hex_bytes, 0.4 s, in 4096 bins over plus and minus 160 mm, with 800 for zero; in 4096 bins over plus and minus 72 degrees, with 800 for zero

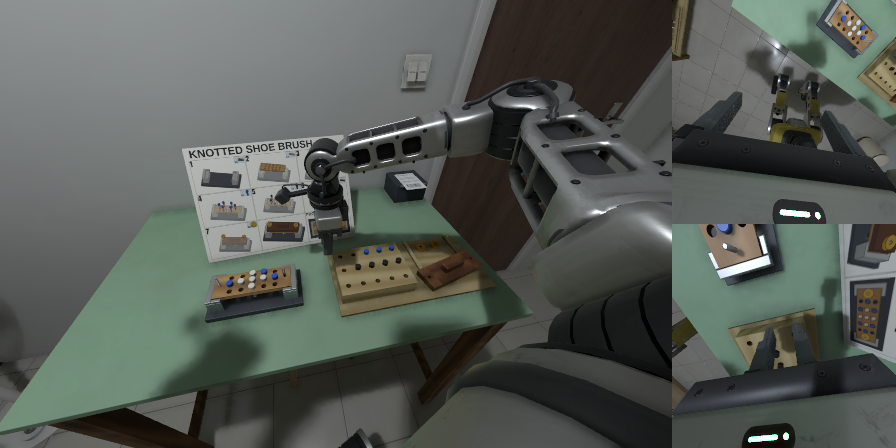R -22 369 377, -1 100 0, -19 0 98, 25. L -270 64 60, 0 100 0, 86 0 52, 110. Base. Head -31 39. Camera 471, 0 63 78, 100 0 0

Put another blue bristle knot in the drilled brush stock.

3978878A8800800800C6D800800800800800800000800800800800800
